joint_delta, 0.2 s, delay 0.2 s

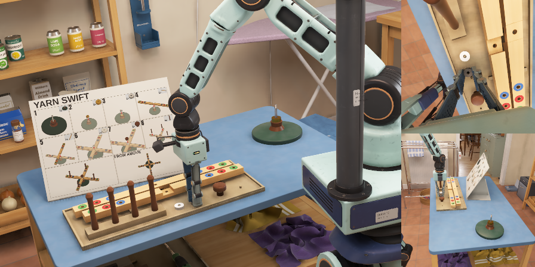R joints -44 46 6 103 -8 31 135, 355 372 851, 0 0 -100, 99 17 0, 22. Torso joints 412. Camera -1073 648 1677, 89 -19 -40, -25 -96 -9

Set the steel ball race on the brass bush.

R501486501504502509499478
